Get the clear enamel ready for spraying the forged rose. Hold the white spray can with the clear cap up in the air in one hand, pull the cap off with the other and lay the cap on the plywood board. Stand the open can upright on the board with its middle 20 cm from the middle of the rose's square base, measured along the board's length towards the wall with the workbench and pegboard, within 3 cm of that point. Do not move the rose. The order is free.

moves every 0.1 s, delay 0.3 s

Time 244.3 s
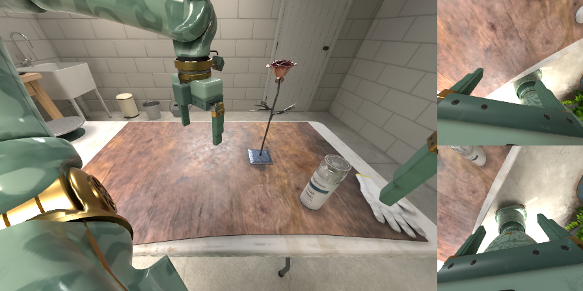C538 R557539261500600500570500429110e597498202 L488550325500600500570500429110e417486309

hold
R500501503 L499504504501501498500
R500502507 L498511510504504496500
R500504514501501499500 L496520520507507493500
R500506519 L494526527509509490500
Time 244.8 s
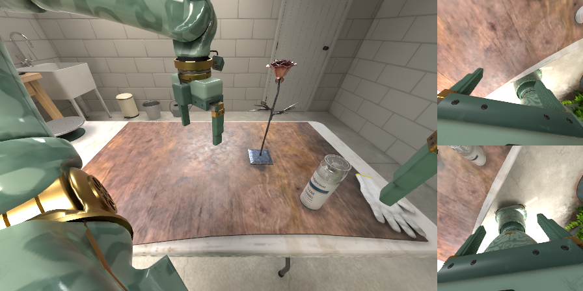C538 R557539261500600500570500429110e597498203 L488551326501600501570500428110e417487309

R500507522501501499500 L495531531510510487500
R500507523501501498500 L497532530510510486500
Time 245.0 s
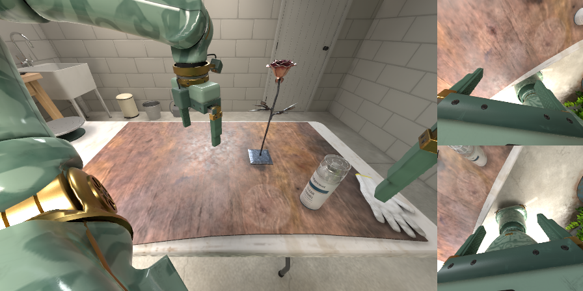C538 R557540264500600500570500429110e597498205 L487555330505600505566500425110e413491312

R501508523502501498500 L501531527510510486500
R501508522502501499500 L507529522510511486500
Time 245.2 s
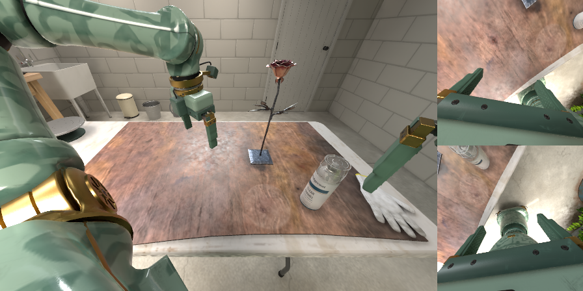C538 R557542268501600500569500428110e596499208 L486561336515598511561499421110e406502316

R502507522502501499500 L513529517510511486500
R502507522502501498500 L517527512510510485500
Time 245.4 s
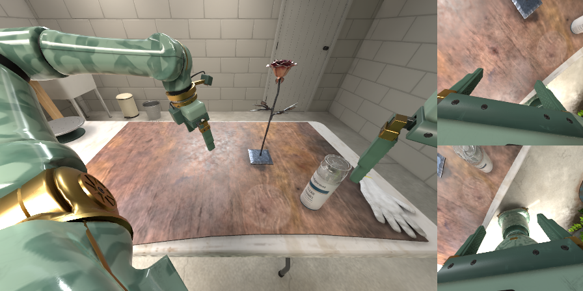C538 R558543273502600501569499428110e594499211 L485568342526595516555499417110e400517319

R502508523502501498500 L521526507509510484500
R501508523502501498500 L527524503508509484500
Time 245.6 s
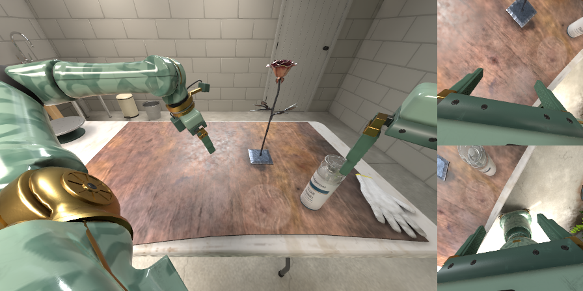C538 R558545278503600502568500427110e593500215 L488574346537591519548499412110e397526320

R502508523502501498500 L534522497507509484500
R502508522502501498500 L541520489507509483500
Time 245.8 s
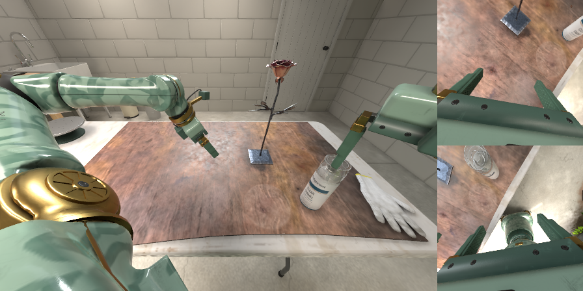C538 R558547283504600503568500426110e591501218 L492580348548585522542500409110e396527319

R502508522503501498500 L547517482506508483500
R502507523503501498500 L550514476505507484500
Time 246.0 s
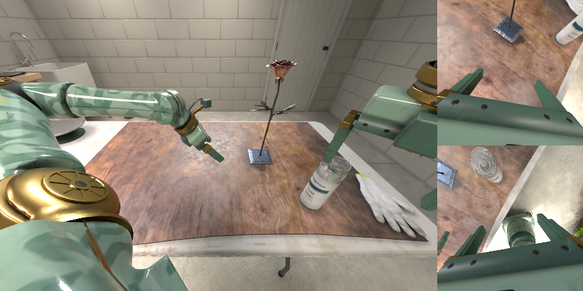C538 R559548288506600504567499426110e589502221 L499585348558578522536500407110e397531321

R502508523502501498500 L551511473504506486500
R503508522502501498500 L550508472503505487500
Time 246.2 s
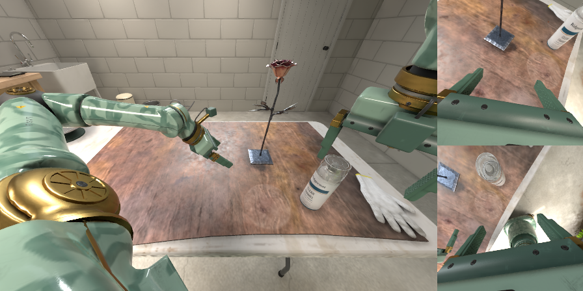C538 R559550293507600506567500426110e588503225 L508589345568570522530500405110e400538325

R503508522503501498500 L551507470502504488500e537554513
R503508522503501498500 L550504470502503489500e541553508
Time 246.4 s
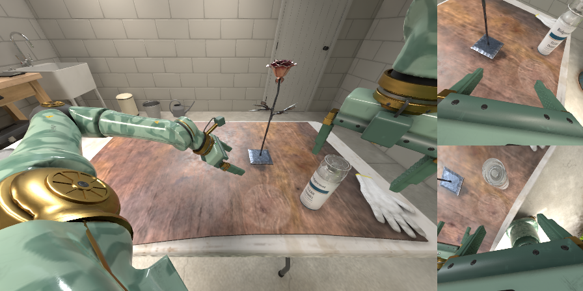C538 R560552298508599507566500425110e585504228 L519592340576562520526501403110e406549329

R502508522502501497500 L550503468502503490500e545553503
R502508523502501497500 L548503468502503491500e547552497
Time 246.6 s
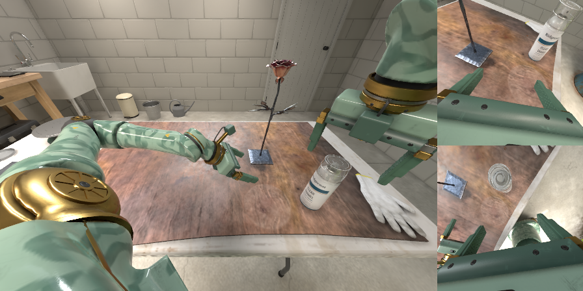C538 R561554302510599508565500424110e584505231 L529594334581555519523500403110e413560332

R502507521503501497500 L544502471502502491500e544545493
R503507517 L539501474502502492500e539537490
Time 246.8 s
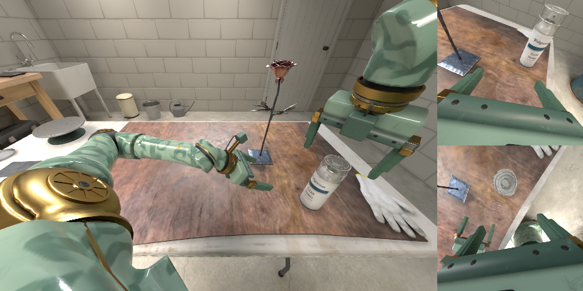C538 R561556307512599509565500424110e581507234 L540595327585549517520500402110e423571333

R502505514502501498500 L531501479501502494500
R501503510 L523501485500501496500
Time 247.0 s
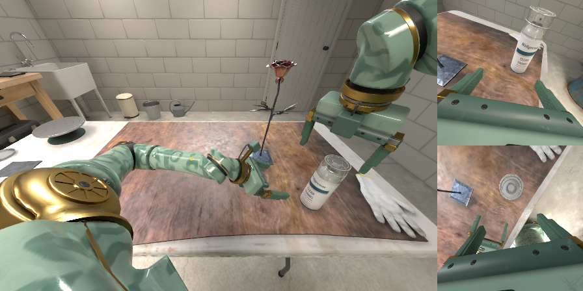C538 R562557312513599511564500423110e578508237 L549595321588544517518500402110e432581331

R500502506501500499500 L513501491500501497500
L505500496
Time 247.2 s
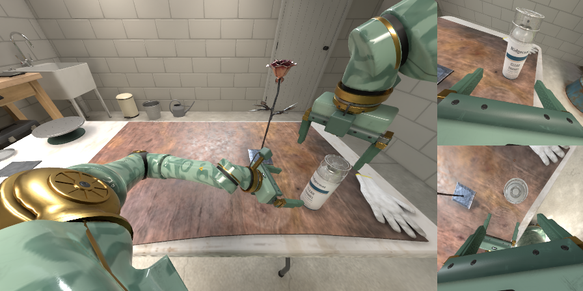C538 R562559315515598512564500423110e576510239 L556595317591539516517500401110e439587329

hold
hold
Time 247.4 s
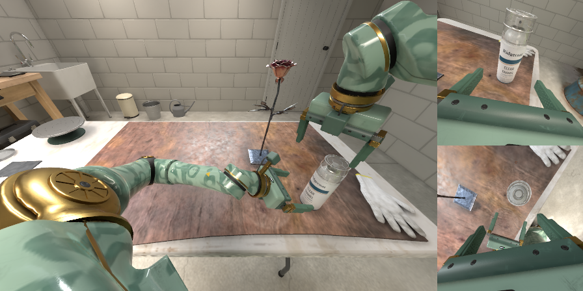C538 R562559316515598512564500423110e575510240 L560596315591538515516500401110e442589328

hold
hold
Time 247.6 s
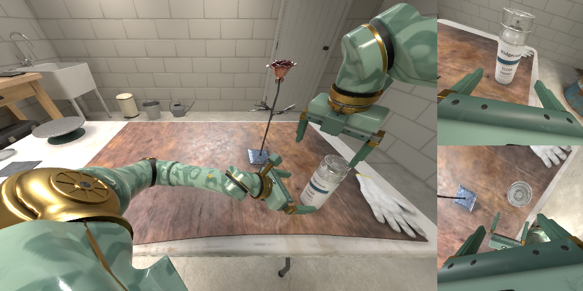C538 R562559317516598512564500423110e575510240 L560596314592537515516500401110e442590328

hold
R499498499
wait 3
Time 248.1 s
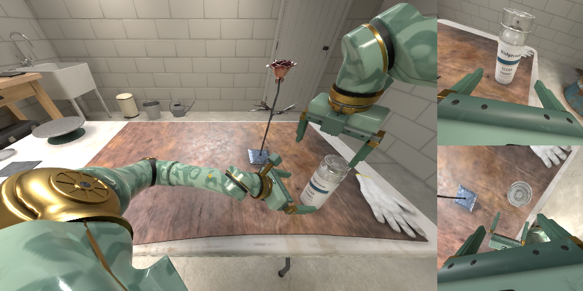C538 R562559316516598513564500423110e575510240 L560596314592537515516500401110e442589328

L510503502
L522506505
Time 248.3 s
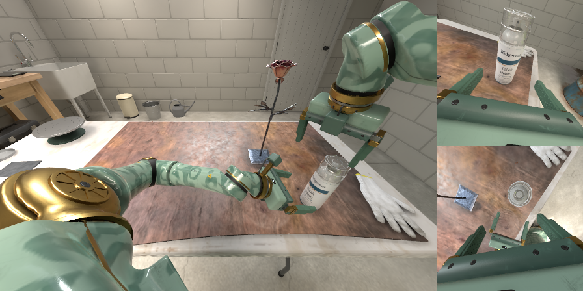C538 R562559316516598513564500423110e575510240 L560596314592537515516500401110e442589328

L534509509
L539509511
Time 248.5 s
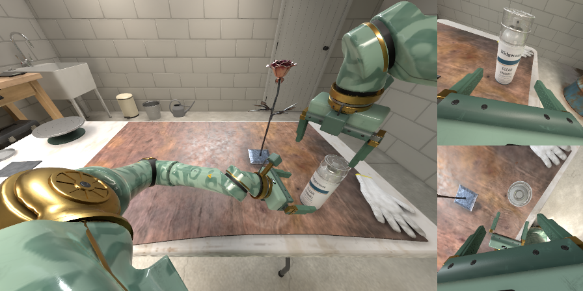C538 R562559316516598513564500423110e575510240 L561596315592537515516500401110e444590328

L538509510
L532508508
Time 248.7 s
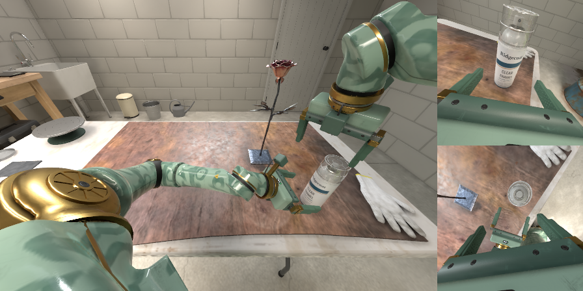C538 R562559316516598512564500423110e575510240 L568598316592537515516500401110e449591327

L524506506
L517503505
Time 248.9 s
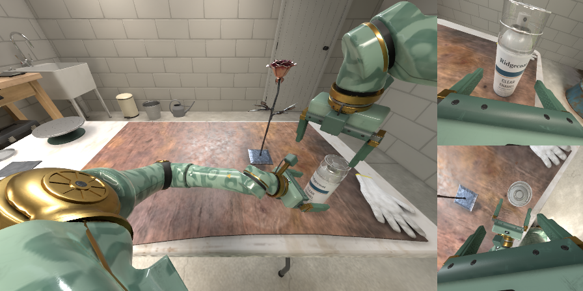C538 R562559316516598512564500423110e575510240 L576601319592537515516499401110e456592326

L509502502
hold
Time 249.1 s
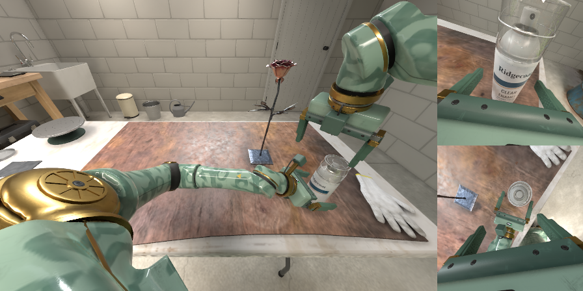C538 R562559316516598512564500423110e575510240 L582602320592537515516499401110e461592326

hold
hold
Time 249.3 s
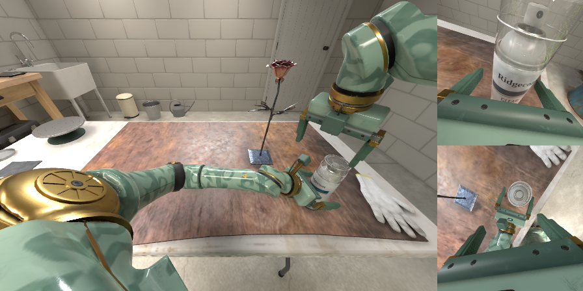C538 R562559316516598512564500423110e575510240 L584603321592537515516499401110e463592325

hold
L499499500
L499498500
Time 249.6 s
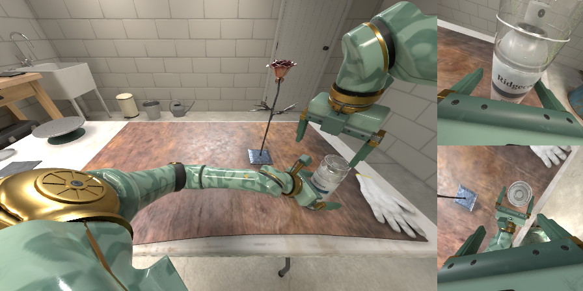C538 R562559316515598512564500423110e575510240 L584603321592537515516499401110e463592325

hold
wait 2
L500499499501500500460
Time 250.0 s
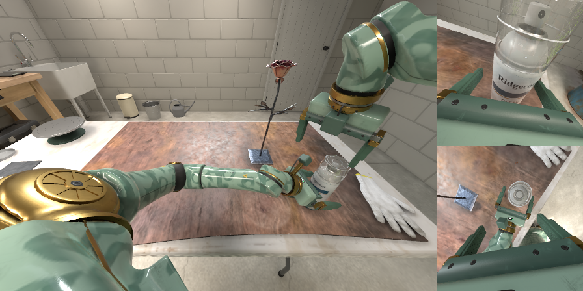C538 R562559316515598513564500423110e575510240 L584602321592537515516499401110e463592325

L500499499501500500460
L500499499500500500460
L499500500500500500460
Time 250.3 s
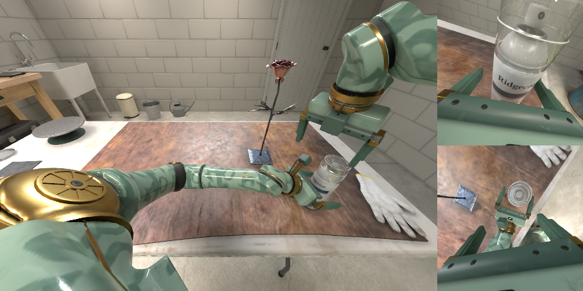C538 R562559316516598512564500423110e575510240 L584602321592537515516500401108e463592325

L499500500500500500460
L499500500500500500490
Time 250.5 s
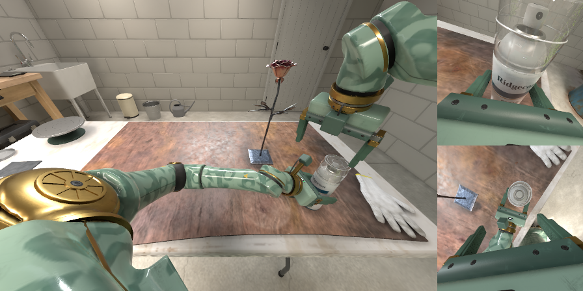C538 R562559316516598513564500423110e575510240 L584602321592537515516500401068e464592325

L497494500500500500490
L492483501500500500490
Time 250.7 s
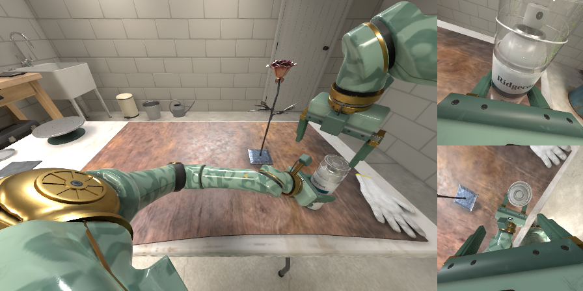C538 R562559316516598513564500423110e575510240 L584602321592537515516500401066e463592325

L481474500e486487512
L465472498500499500500e473486514
L462471496
